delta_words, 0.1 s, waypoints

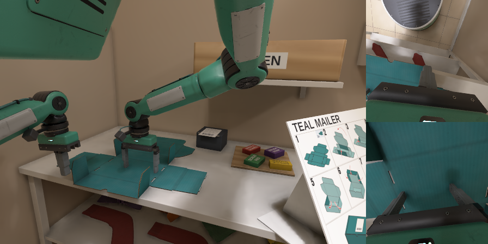R -147 362 719, 0 100 0, -95 0 32, 110. L -354 322 604, 9 100 -3, -95 10 31, 0. Base. Camera 377, 0 26 97, 100 -2 0

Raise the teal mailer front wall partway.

R down 13 near 1 tipaway 0 L down 1 away 1 tipaway 0 B500500500
